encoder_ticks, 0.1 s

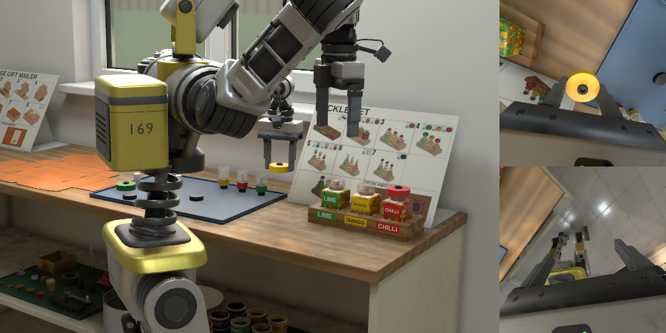R joints -18 130 48 131 -46 81 -119, 279 -197 1179, 0 0 -100, 0 -100 0, 110. L joints 92 71 -101 106 -92 81 81, 409 348 973, 0 0 -100, -72 70 0, 54. Torso joints 473. Base. Camera -405 -1454 1427, 37 90 -23, 93 -37 1
1846,3531,2593,3534,1522,2974,690,110,3093,2854,901,3257,1002,2973,2974,54,473,0,0,2048

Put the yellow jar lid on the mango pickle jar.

1848,3530,2595,3531,1526,2979,688,110,3126,2737,890,3206,1033,2983,3272,48,471,0,0,2048
